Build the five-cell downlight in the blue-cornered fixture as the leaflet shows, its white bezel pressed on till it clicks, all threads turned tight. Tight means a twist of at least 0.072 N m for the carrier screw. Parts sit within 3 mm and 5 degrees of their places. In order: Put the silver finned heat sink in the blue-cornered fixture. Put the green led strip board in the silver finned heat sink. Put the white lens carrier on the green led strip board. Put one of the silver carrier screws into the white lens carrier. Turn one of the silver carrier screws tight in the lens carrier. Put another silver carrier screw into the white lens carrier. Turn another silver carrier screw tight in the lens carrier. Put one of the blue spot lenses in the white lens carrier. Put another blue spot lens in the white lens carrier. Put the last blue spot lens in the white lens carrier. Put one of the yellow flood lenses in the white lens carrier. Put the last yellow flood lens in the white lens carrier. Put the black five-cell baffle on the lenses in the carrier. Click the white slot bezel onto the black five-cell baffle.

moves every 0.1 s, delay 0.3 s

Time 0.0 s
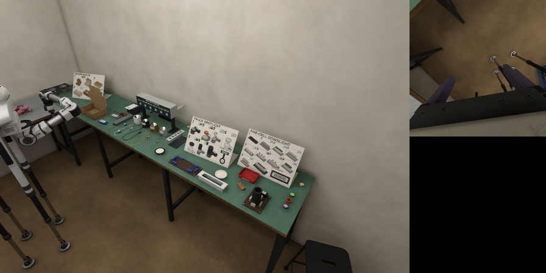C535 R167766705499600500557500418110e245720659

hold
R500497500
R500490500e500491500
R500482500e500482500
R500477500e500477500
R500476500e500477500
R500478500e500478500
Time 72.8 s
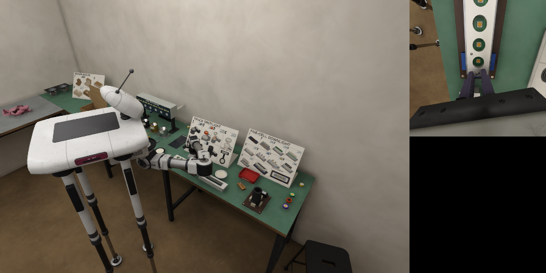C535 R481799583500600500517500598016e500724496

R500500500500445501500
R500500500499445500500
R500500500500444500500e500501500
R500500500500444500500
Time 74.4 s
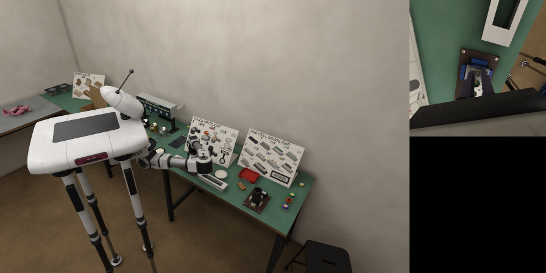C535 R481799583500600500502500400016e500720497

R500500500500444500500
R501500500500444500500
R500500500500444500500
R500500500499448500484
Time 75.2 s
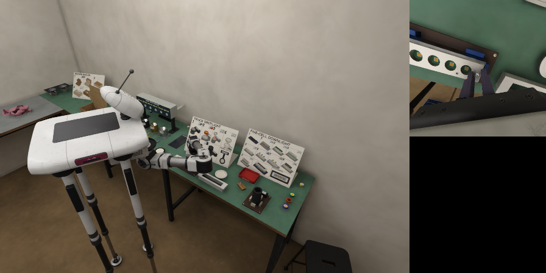C535 R481799583500600500600500506016e500719497

R500500500500523500500
R500500500500544500500e500503500
R500500500500554500500
R500500500500555500500
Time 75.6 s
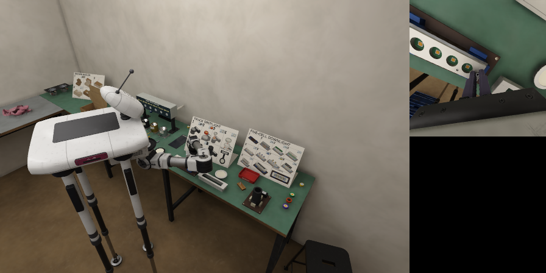C535 R481799583500600500600500503008e500719497

R501500500500556499500
R501500500500556499500e500502500
R501500500500556499500
R500500500500556500500
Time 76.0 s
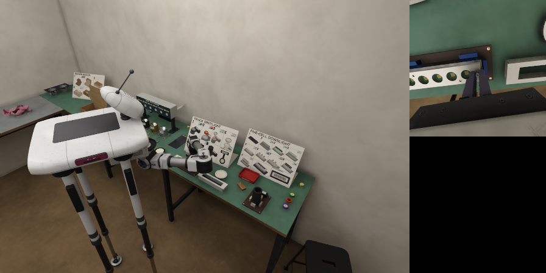C535 R481799583500600500573500431008e500719497

R500500500500555500500
R500500500500555499500e501504497
R500500499500556499500
R500500500500556499500
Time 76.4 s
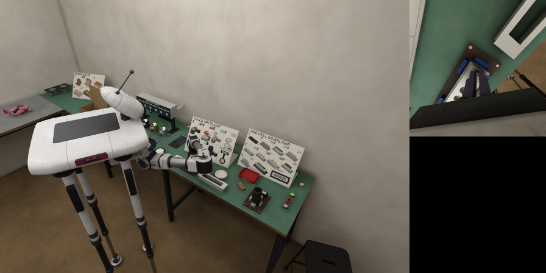C535 R481799583500600500497500400008e500720497

R500500500500556500500
R500500500501556500500
R500500500501556499500
R500500500500555499500
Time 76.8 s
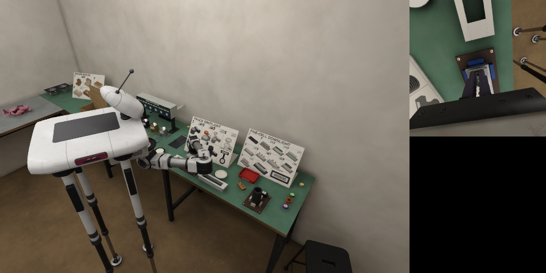C535 R481799583500600500424500435008e500721497

R500500500500555500500
R500500500500556500500
R500500500500556500500
R499500500500556500500e500505500
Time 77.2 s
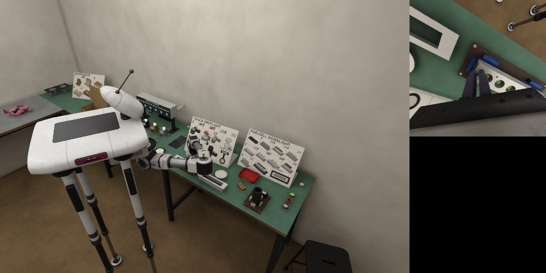C535 R481799583500600500401500512008e500722496

R499500500500556500500
R499500500500556500500
R500500500500555500500
R500500500500555500500
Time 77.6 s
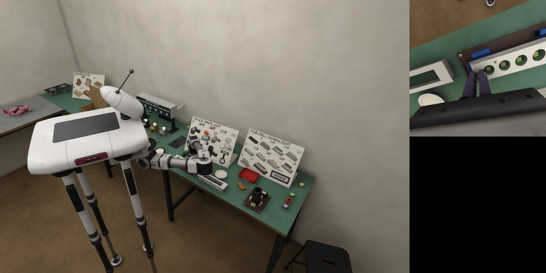C535 R481799583500600500442500582008e500723496

R500500500500556499500e500505501
R500500500500556499500
R500500500500556500500
R500500501500552500510
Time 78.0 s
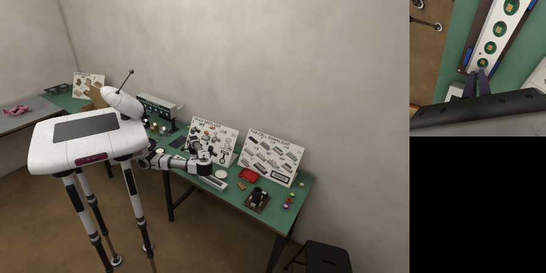C535 R481799583500600500521500598008e500724496

R500499501500533500508
hold
hold
hold
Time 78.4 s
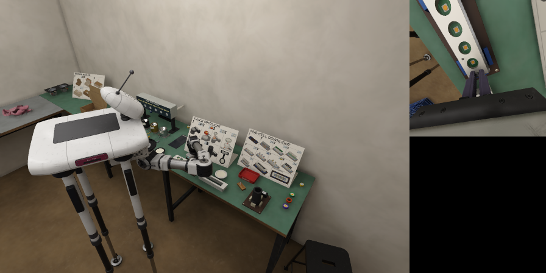C535 R481799583500600500584500555008e500725496

hold
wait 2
R500501500500477500500
R500501500500454500500
R500500500500445500500
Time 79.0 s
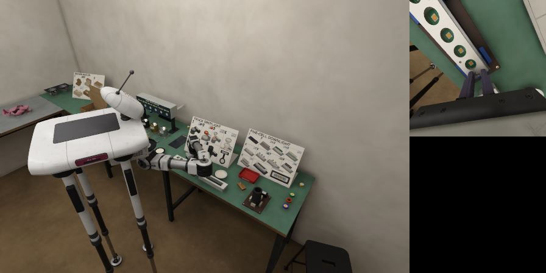C535 R481799583500600500586500552016e500725496

R500500500500445501500
R500500500500444501500
R500500500500444500500
R500500500500444500500
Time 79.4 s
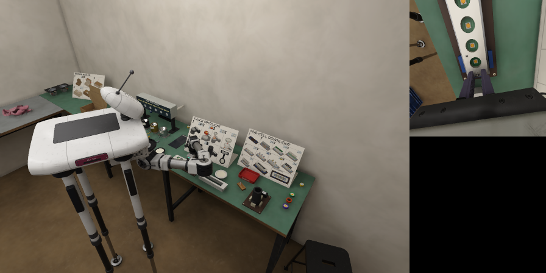C535 R481799583500600500538500593016e500724496

R500500500500444500500
R500500500500445500500
R500500499500445500500
R500500500500444501500e500501500
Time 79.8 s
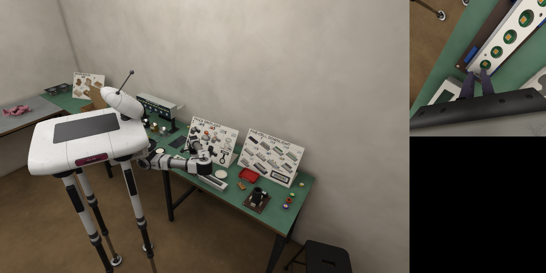C535 R481799583500600500456500590016e500722497

R500500500500444501500
R500500500500444500500
R500500500500444500500
R500500500500444500500
